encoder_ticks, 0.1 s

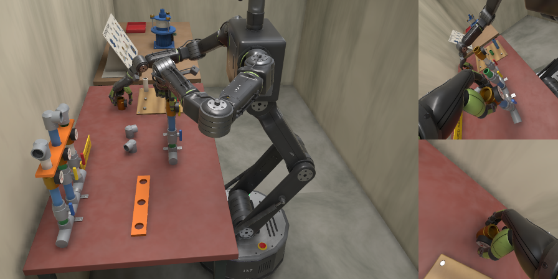R joints 42 44 -49 81 40 -55 30, 590 -298 817, 0 0 -100, 100 3 0, 57, tips 15 11 125, 24 83 125, 6 83 125, -10 40 66, -22 39 60. L joints 84 59 -79 125 107 -62 -20, 343 117 1027, -6 -2 -100, -10 99 -1, 33, tips 15 -23 124, 24 -71 125, 6 -72 124, -11 -43 56, -22 -42 51. Torso joints 443. Base. Camera 331 1327 1702, -9 -82 -57, -100 10 2
2531,2544,1488,2967,2504,1425,2389,57,15,11,125,24,83,125,6,83,125,-10,40,66,-22,39,60,3007,2724,1147,3473,3263,1344,1816,33,15,-23,124,24,-71,125,6,-72,124,-11,-43,56,-22,-42,51,443,0,0,2048

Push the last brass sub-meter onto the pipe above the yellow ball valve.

2533,2542,1488,2961,2506,1427,2385,48,15,20,124,24,79,125,6,79,125,-10,40,65,-21,39,59,3006,2722,1146,3472,3261,1345,1816,20,15,-25,124,24,-70,125,6,-71,124,-11,-42,56,-21,-41,52,443,0,0,2048
